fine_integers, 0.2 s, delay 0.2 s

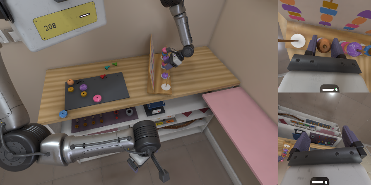R 506 -43 1082, 0 0 -100, 0 -100 0, 94. L 146 539 969, -49 -45 -74, -68 74 0, 42. Base. Camera 630 -195 1679, -46 45 -76, 69 73 1
50614,-4278,108161,31411,9,6,9400,14598,53938,96927,8865,-22685,3391,4168,0,0,0

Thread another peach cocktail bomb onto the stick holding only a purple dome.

50639,-4273,108136,31416,11,8,9400,14666,53967,92034,8869,-22730,3357,3873,-8,-12,0
